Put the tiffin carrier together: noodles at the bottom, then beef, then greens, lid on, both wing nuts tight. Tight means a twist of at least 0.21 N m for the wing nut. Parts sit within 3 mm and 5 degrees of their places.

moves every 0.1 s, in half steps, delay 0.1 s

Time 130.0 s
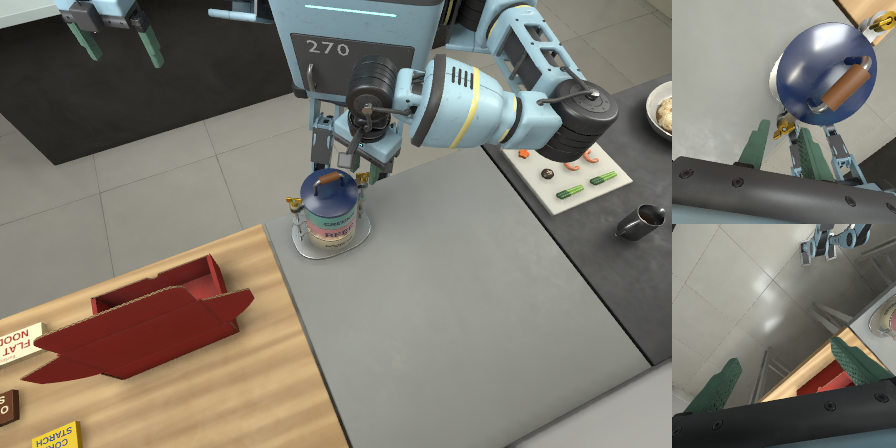C562 R403625402500600500598500482110e365605458 L511661364500600500416500555035e588617358

L500500500501384498500
L500500500500384497500
L500498500500384497500
L500500500498384499500e502488501
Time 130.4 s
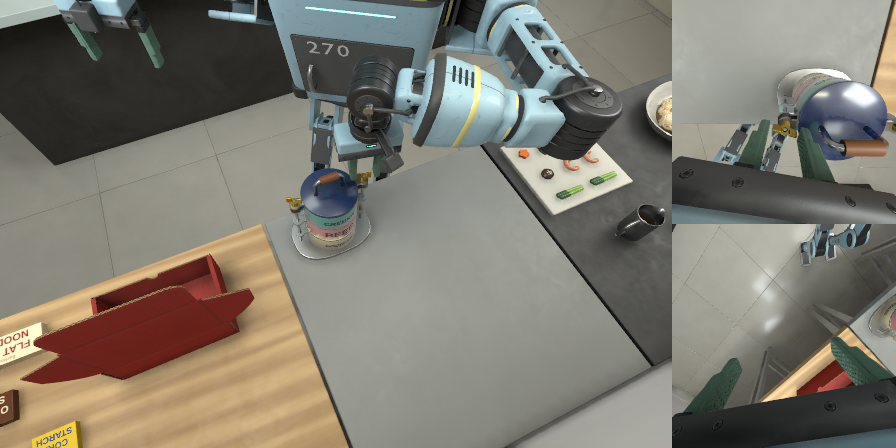C562 R403625402500600500598500482110e365606458 L511661364500600501404500471035e588615358

L500500500498384499500
L500500500500408500465
L500500500500456500500
L500500500500488500500
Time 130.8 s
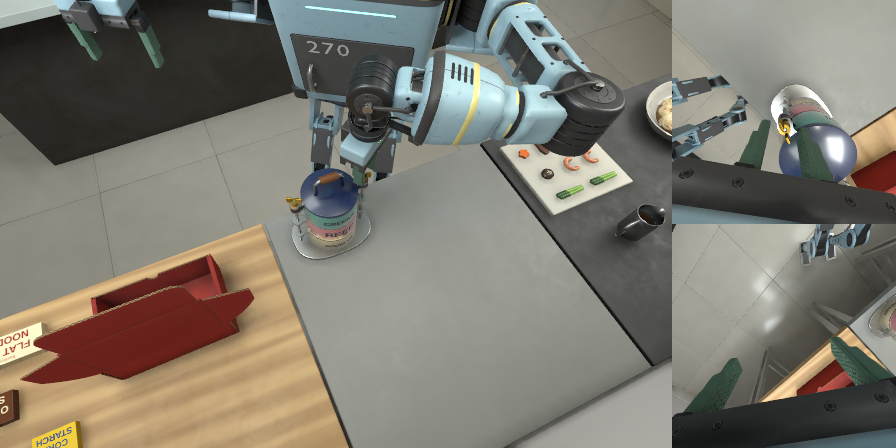C562 R403625402500600500598500482110e365606458 L511661364500600500454500411027e588614358

hold
hold
hold
L500500500500514500500
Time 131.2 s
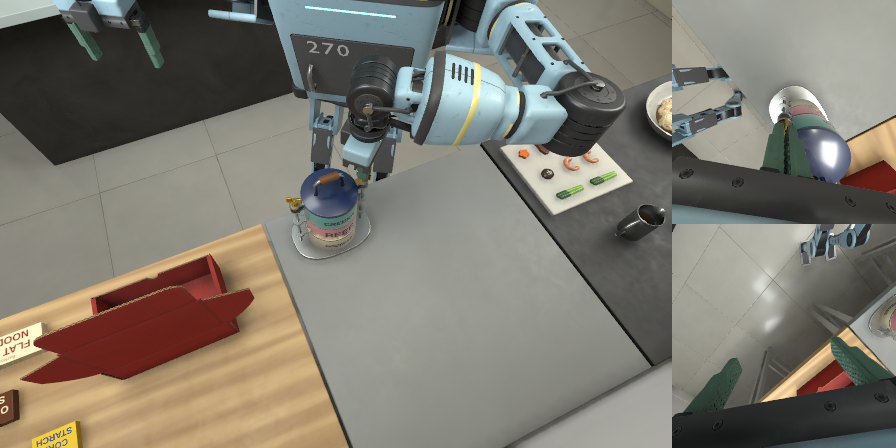C562 R403625402500600500598500482110e365606458 L511661364500600500459500409003e588614358

L500500500500538500500
L500500500502556501500e500500500
L500500500502562501500
L502500501502562501500
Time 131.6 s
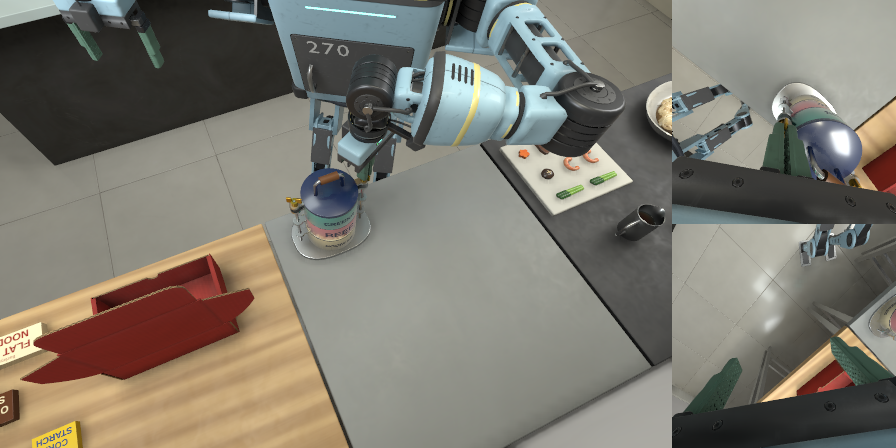C562 R403625402500600500598500482110e365606458 L511661364500600500434500425003e588614358

L502500501500562500500
L500500503500552500500
L500500503500536500500
L502500501502526501500
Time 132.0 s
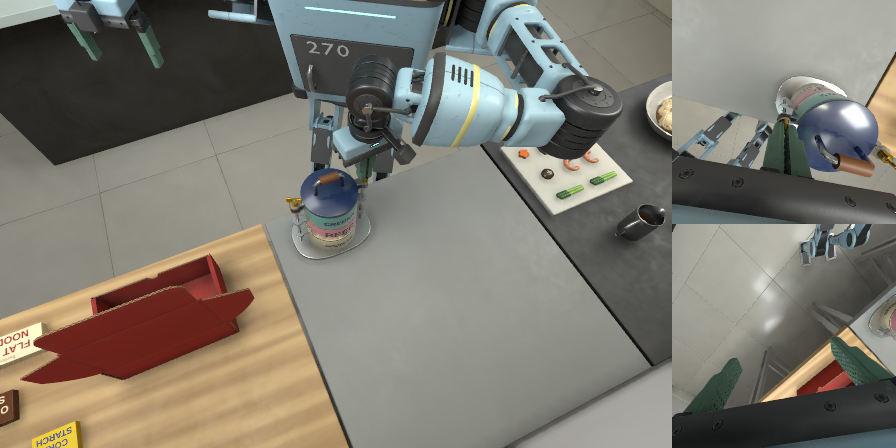C562 R403625402500600500598500482110e365606458 L511661364500600500410500457003e588615358

L500500500500496500500
hold
hold
hold
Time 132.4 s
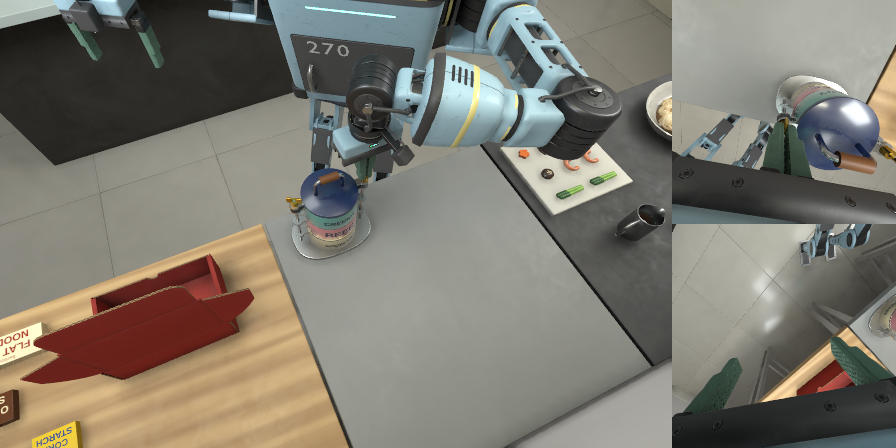C562 R403625402500600500598500482110e365606458 L511661364500600500409500458003e588616358

hold
L500500500500498500523
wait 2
L500500500500500500500
L500496500
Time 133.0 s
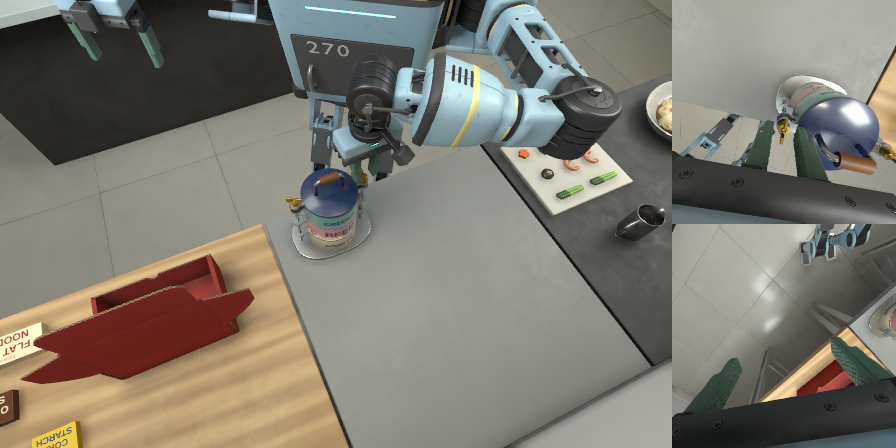C562 R403625402500600500598500482110e365606458 L511661364500600500410500457026e588616358

L500476500
L498452499500498500500
L477434490500480500500
L450428478500458500497
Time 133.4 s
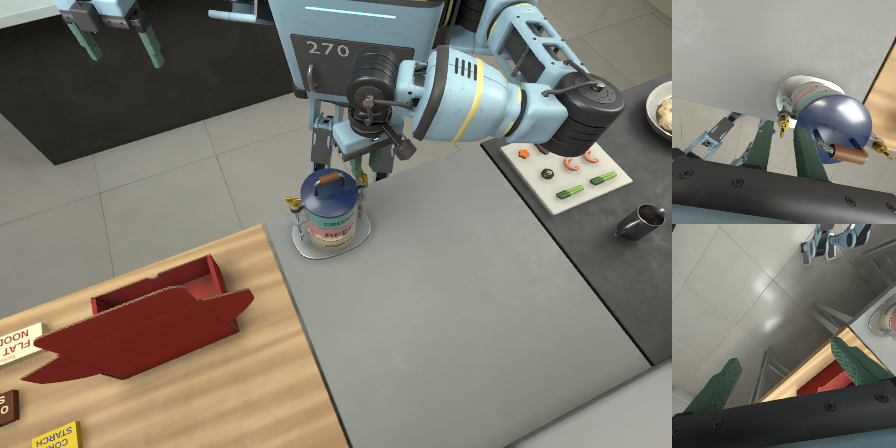C562 R403625402500600500598500482110e365606458 L511656364500600500410500457026e587613358

L424452465500438500500e423458497
L404482458500424500500e408470499
L396506454498418499500e400486502
L400516453497420500500e401494507
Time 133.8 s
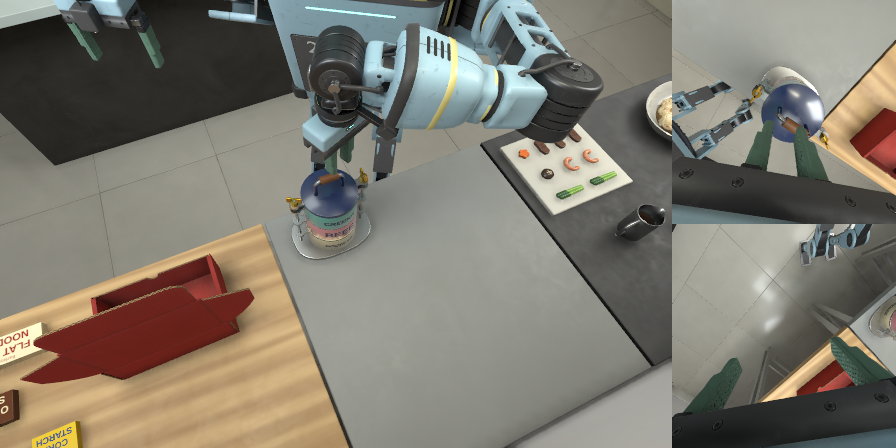C562 R403625402500600500598500482110e365606458 L496646357500600501436501423026e572605357

L422536464499438502500
L449550476499458502500
L475554486499478502500
L491548495499494502495
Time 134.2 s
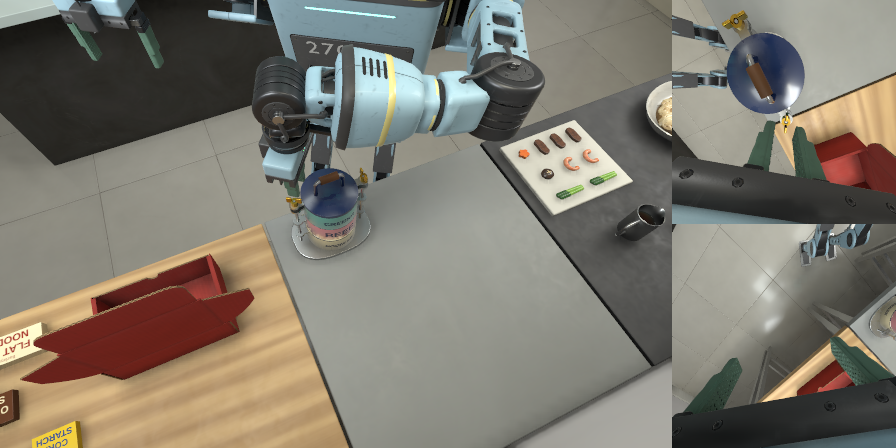C562 R403625402500600500598500482110e365606458 L479652350501600500478500402023e555606359

L500538500
L502530501500500500500
L500516500
hold
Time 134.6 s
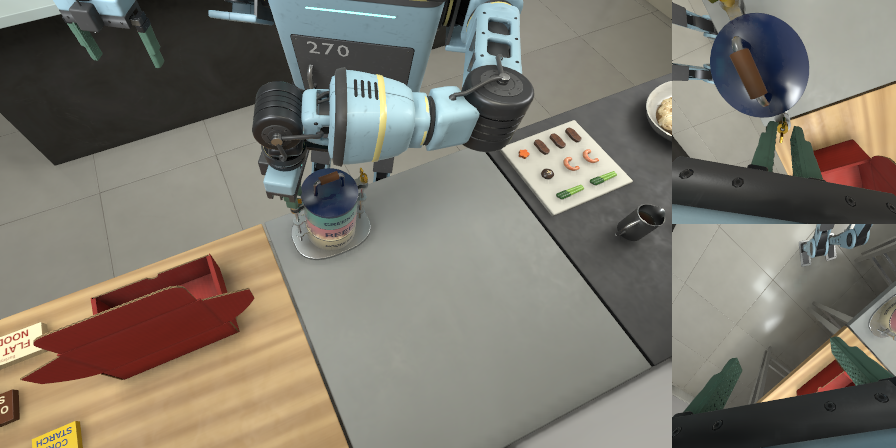C562 R403625402500600500598500482110e365606458 L478661349500600500481500402018e555611358

hold
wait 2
L500502500
hold
L500502500
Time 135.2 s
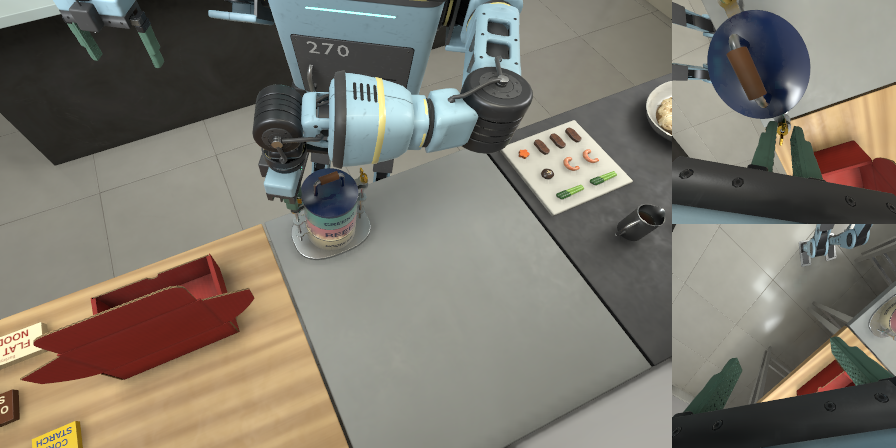C562 R403625402500600500598500482110e365606458 L478662349500600500481500402018e555612358

hold
hold
L500500500500500500482
hold
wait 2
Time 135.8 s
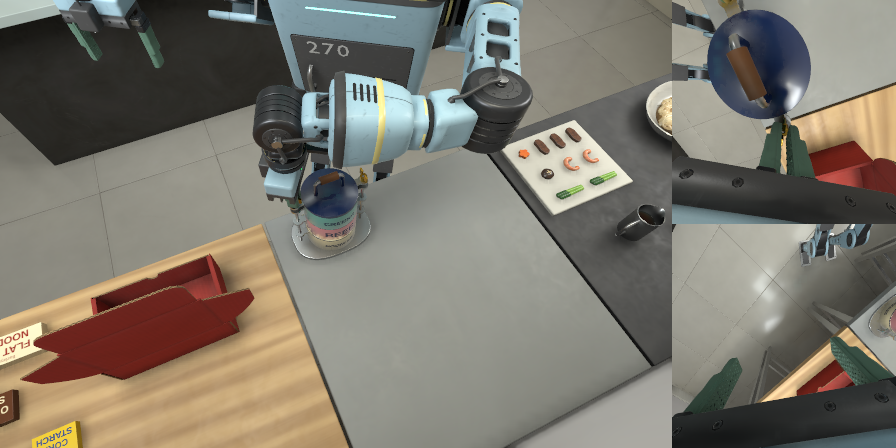C562 R403625402500600500598500482110e365606458 L478662350500600500481500402004e555612358

L500500497500510500500
L500500497500534500500
L500500497500552500500e502498501
L500500497499558502500
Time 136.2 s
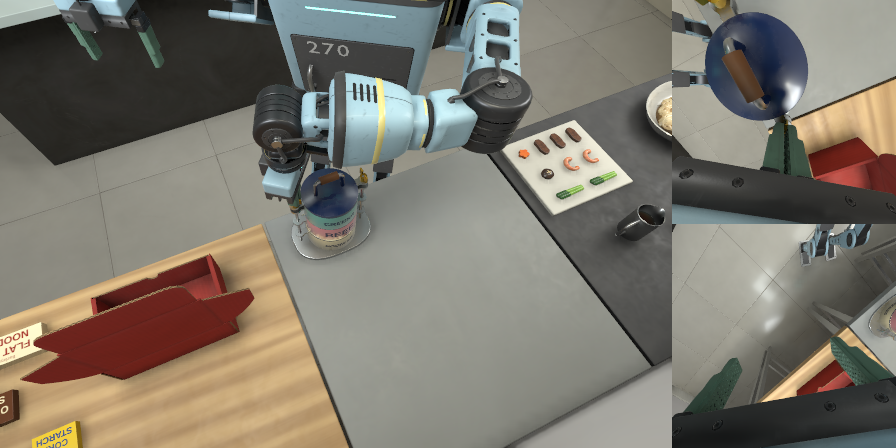C562 R403625402500600500598500482110e365606458 L478662350500600500471500404003e555612358

L500500497499560502500
L500500497500560500500
L501500498500552500500
L501500498500536500500
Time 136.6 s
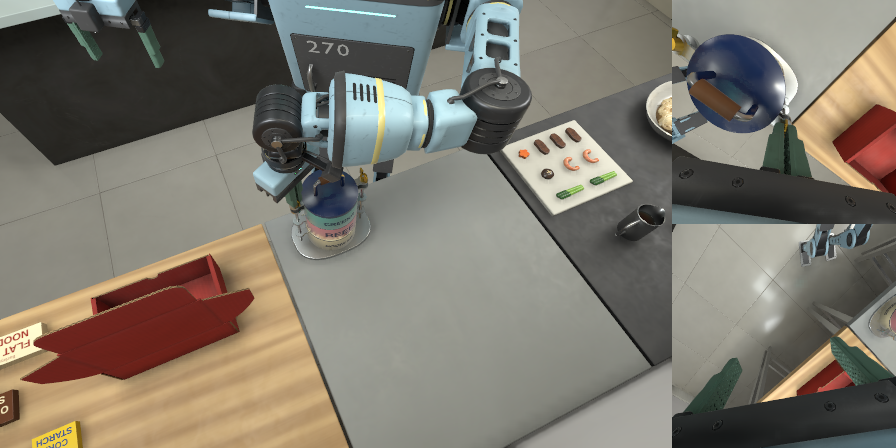C562 R403625402500600500598500482110e365606458 L478662350501600500433500426003e555612358

L501500498502526501500
L501500498502522501500e503494500
L501500498500520500500
L501500498500520500500
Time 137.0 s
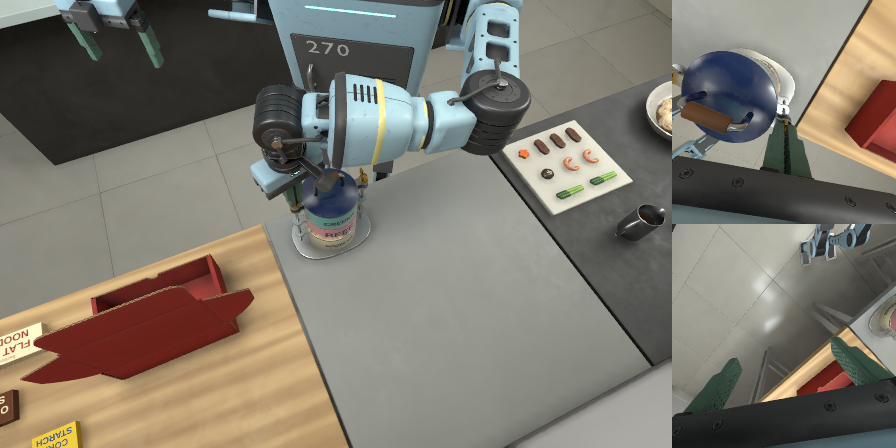C562 R403625402500600500598500482110e365606458 L478662350500600500419500442003e555612358

L501500498500520500500
L501500498500520500500
L501500498500520500500
L501500498500522500500
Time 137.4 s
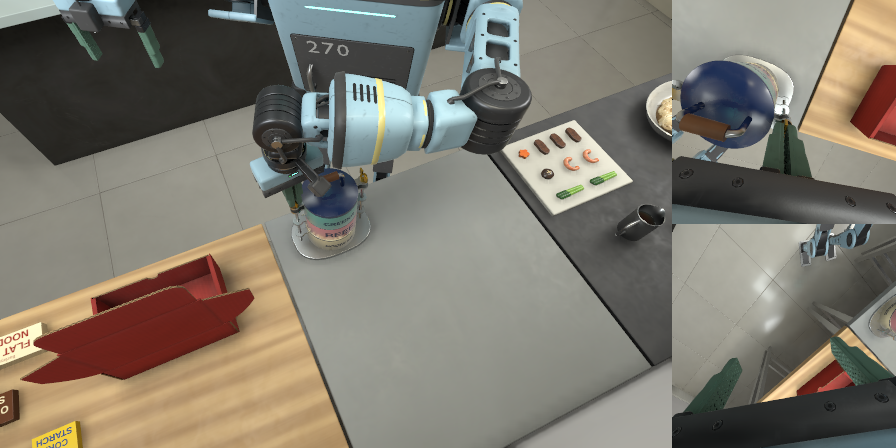C562 R403625402500600500598500482110e365606458 L478662350500600500411500454003e555612358

L501500498500522500500
L501500498500522500500
L500500500500498500500
hold
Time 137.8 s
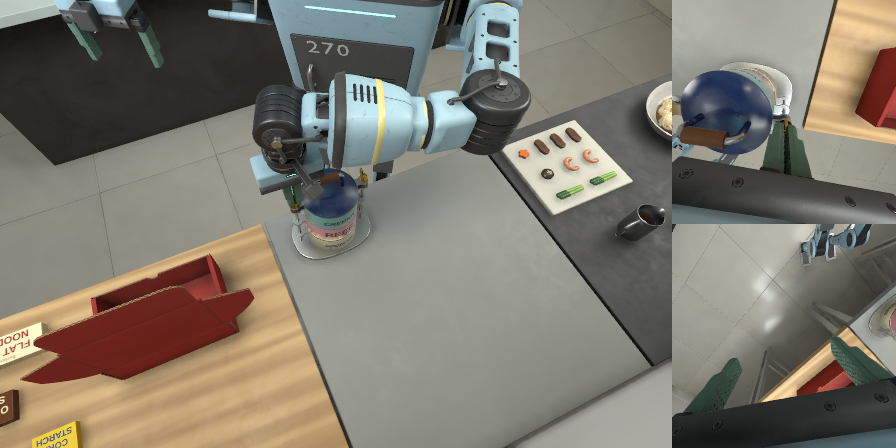C562 R403625402500600500598500482110e365606458 L478662349500600500406500467003e555613358

hold
hold
hold
L500500500500498500527
hold
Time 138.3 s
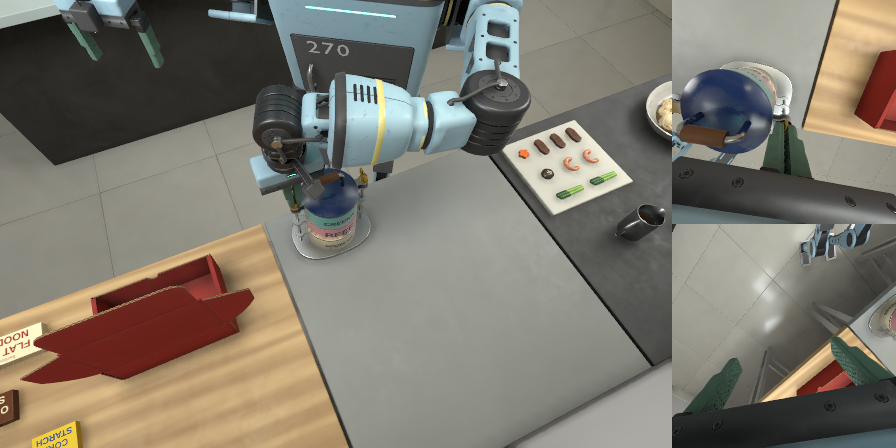C562 R403625402500600500598500482110e365606458 L478662349500600500407500463003e555613358

hold
hold
L500496500
L500472500
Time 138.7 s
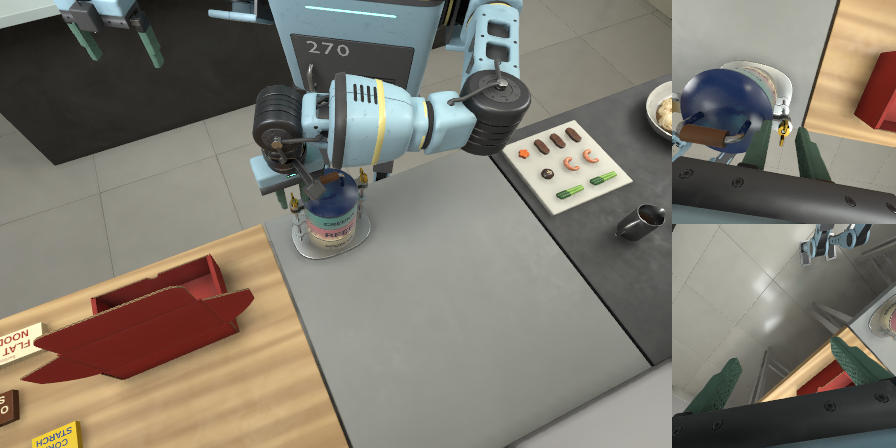C562 R403625402500600500598500482110e365606458 L478662349500600500407500463030e555613358

L499444504500500500508
L490436536
L477444578500500500514e478462510
L469460606e467468514
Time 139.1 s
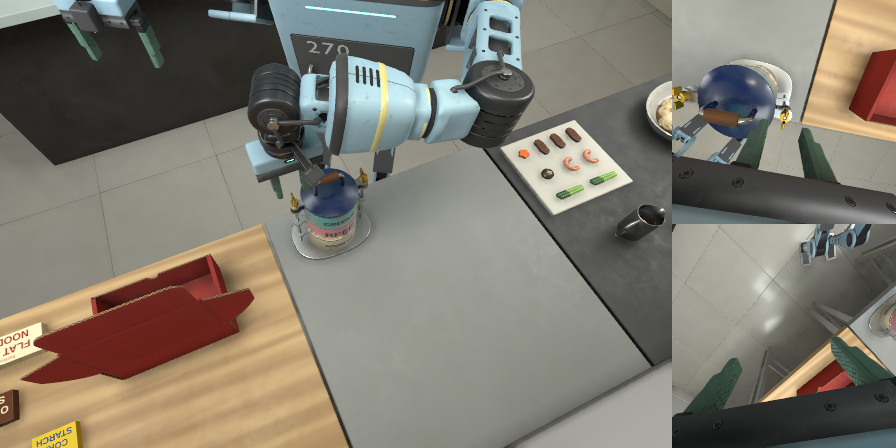C562 R403625402500600500598500482110e365606458 L477652353500600500407500462038e554608359

L465476616500500500508e457478516
L465484616e453484517
L469488606501500498504e452486519
L476490585
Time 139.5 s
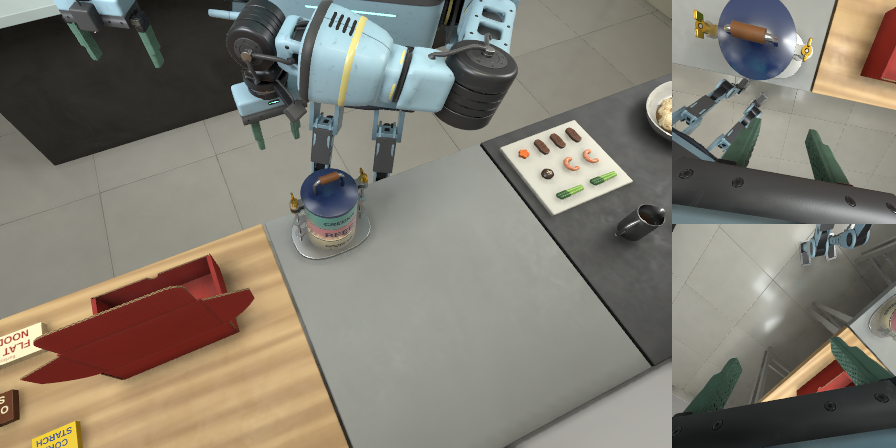C562 R403625402500600500598500482110e365606458 L470646377500600499407500463056e545603362

L484494558
L492496527
L498500509
L500500500
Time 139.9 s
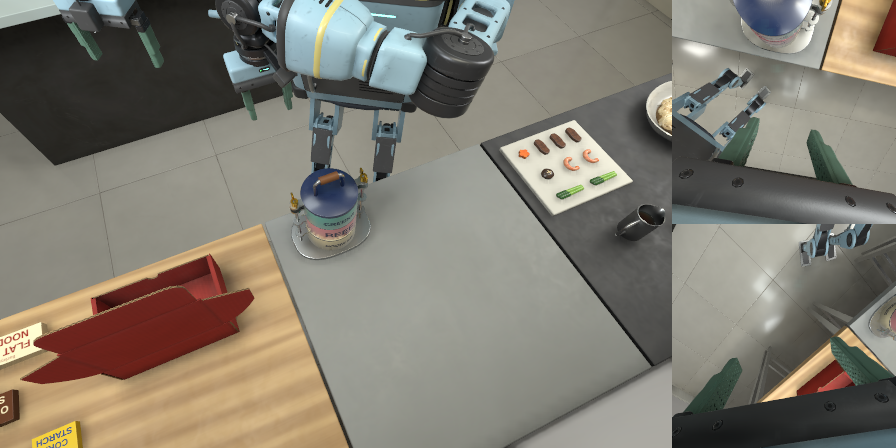C562 R403625402500600500598500482110e365606458 L466644390501600500407500463060e538601365

hold
hold
hold
hold
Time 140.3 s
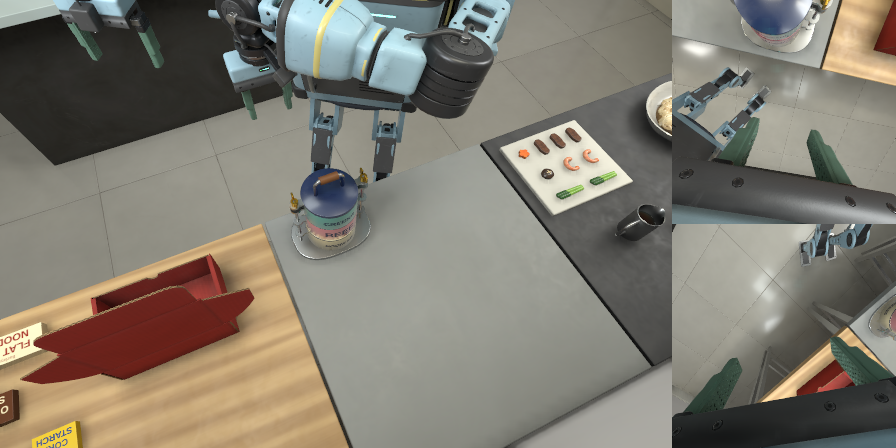C562 R403625402500600500598500482110e365606458 L466644390501600500407500463060e538601365

hold
hold
hold
hold
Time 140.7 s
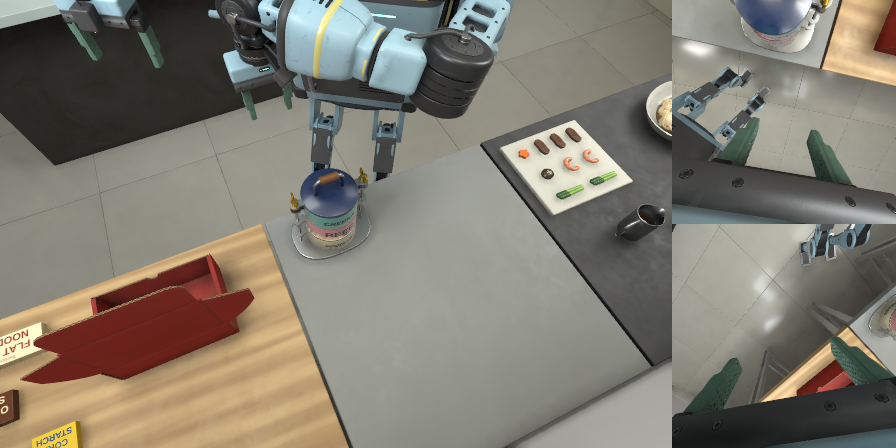C562 R403625402500600500598500482110e365606458 L466644390500600500407500463060e538601365

done
